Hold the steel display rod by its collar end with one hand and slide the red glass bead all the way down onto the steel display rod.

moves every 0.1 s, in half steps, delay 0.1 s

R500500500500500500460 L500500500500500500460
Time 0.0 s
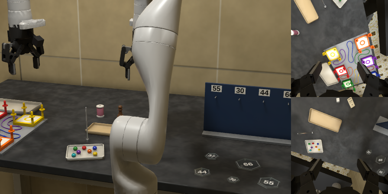C519 R498604602496600503600503504085e510505523 L401606633500600500435500424085e349502580

R493508498504496501460 L510508499496500495460
R482520497512488505460 L525522498489500487460
R470534497517480507500 L539540498483500480500
R461544496519478509460 L554554498478502478460
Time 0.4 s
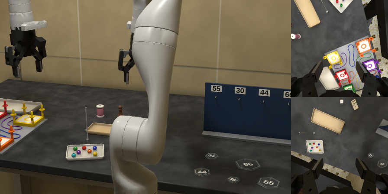C519 R495608601494599509599505511073e510504521 L405609633507600495435501424074e348503582

R452550494522476510460 L562560497478502476460
R453552496522476510469 L561560495479500475471
R453554496522476510500 L561560493479500473500
R453554498522476510500 L560560491479500473500
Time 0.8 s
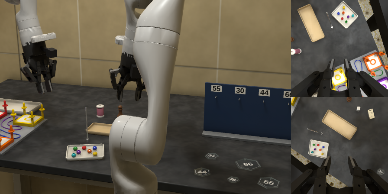C519 R485619601485596522595508530044e511502517 L419623632524595478434500425024e349511598

R454554500525476511500 L558562492479500473500
R454556502525476511500 L557564488479502473500
R455558504522474510500 L556566484477500474500
R454558506522474510500 L550560480477500474500
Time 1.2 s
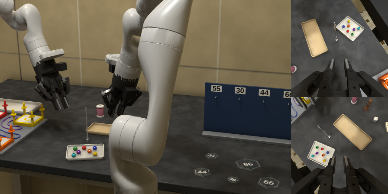C519 R475632601473590534587508549021e517505519 L431637629541583463433500425024e347525616

R454558508525476511500 L542552480479500473500
R459554511525474511500 L531540484481500474500
R464548513525474511500 L521530487483500480500
R473538515520478510500 L513516494490500488500
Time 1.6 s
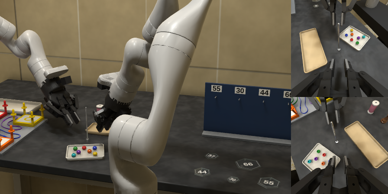C519 R465644603459581542575504566021e529515532 L440647625555568450433500426024e343544631

R480526510516482510500
R490512507513488507500
R496506501505496503500 L499502498
hold
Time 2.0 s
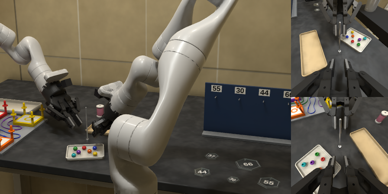C519 R462648605450574545567500574021e542528540 L441648625557564449433500426024e341549635

hold
R490512509
R479520521
R471524528
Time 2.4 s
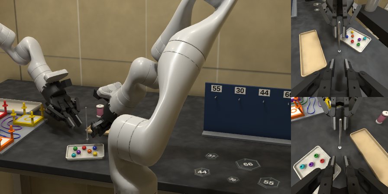C519 R460650607450574545567500574021e541529542 L441649624557564449433500426024e341549635

R472520530
R474516523
R484508516
R492504507
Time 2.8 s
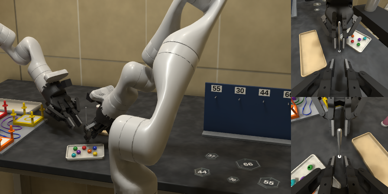C519 R454654612450574545567500574021e535533549 L441649624557564449433500426024e341549635

hold
hold
R502500499500500500479
hold
hold
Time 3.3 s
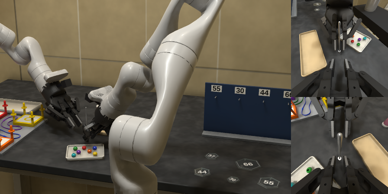C519 R454654613450574545567500574021e534533551 L441649624557564449433500426024e341549635

hold
hold
hold
hold
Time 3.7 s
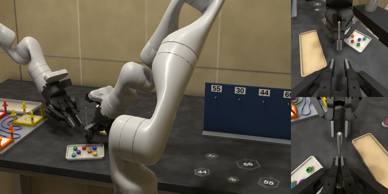C519 R454655613450574545567500574003e534533551 L441649624557564449433500426024e341549635

hold
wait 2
R500488500 L512510490
R500476500 L523518480
R500472500 L526520475
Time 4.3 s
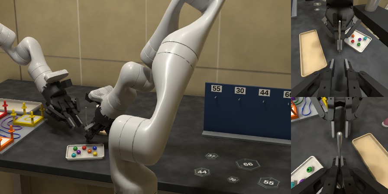C519 R454654613450574545567500574002e534533550 L442649624557565449433500426024e342550635

R500478500 L519516486
L510510491
R501498502
hold
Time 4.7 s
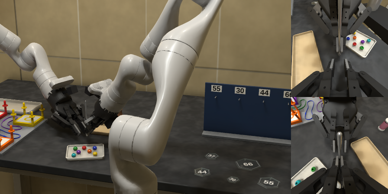C519 R454649613450574545567500574002e534529547 L446653620557564448433500426024e345552636

hold
L508502491
L516506484
L517508482
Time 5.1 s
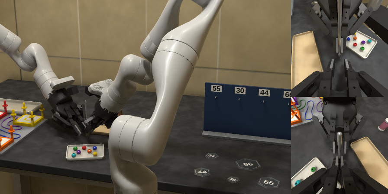C519 R454649613450574545567500574002e534529547 L447653619557564449433500426024e345552636

L512506492
hold
L501500497
hold
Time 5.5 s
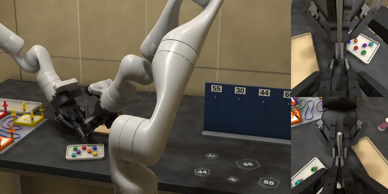C519 R454649613450574545567500574002e534529547 L449654617557564449433500426024e348553636

L500500500500500500476
L501500502
hold
hold
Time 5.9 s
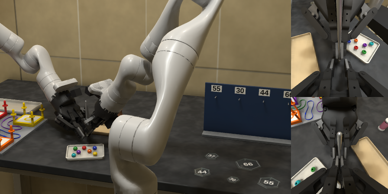C519 R454649613450574545567500574002e534529547 L449654617557564449433500426024e348552636

hold
hold
hold
hold
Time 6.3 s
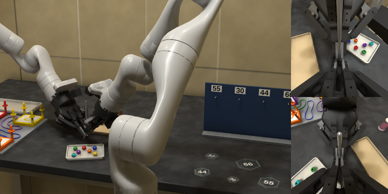C519 R454649613450574545567500574002e534529547 L449654617557564448433500426009e348553636

hold
hold
R500500500500500500514
hold
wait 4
